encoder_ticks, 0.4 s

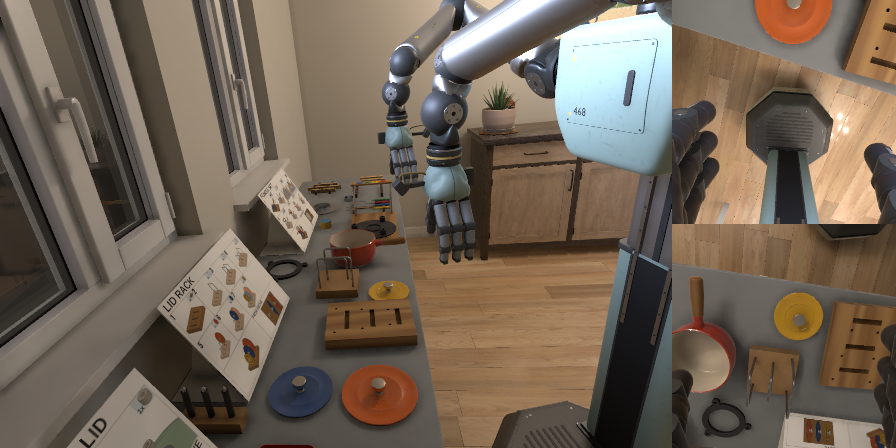R joints -30 128 21 121 -61 20 53, 440 -372 376, 0 0 -100, 0 100 0, 126, tips 0 -75 145, 23 74 147, 0 74 147, -23 74 147. L joints 116 19 -113 108 -69 18 -92, 481 65 367, 0 0 -100, 0 -100 0, 106, tips 0 68 147, 23 -56 151, 0 -56 151, -23 -56 151. Torso joints 853. Base. Camera 740 697 686, -8 -92 -37, -99 13 -11
1702,3499,2289,3424,1360,2271,2651,126,0,-75,145,23,74,147,0,74,147,-23,74,147,3364,2267,757,3281,1266,2257,997,106,0,68,147,23,-56,151,0,-56,151,-23,-56,151,853,0,0,2048

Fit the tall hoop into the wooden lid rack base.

1702,3499,2289,3424,1359,2271,2651,126,0,-75,145,23,74,147,0,74,147,-23,74,147,3364,2267,758,3281,1266,2257,997,72,0,58,149,23,-29,152,0,-29,152,-23,-29,152,853,0,0,2048
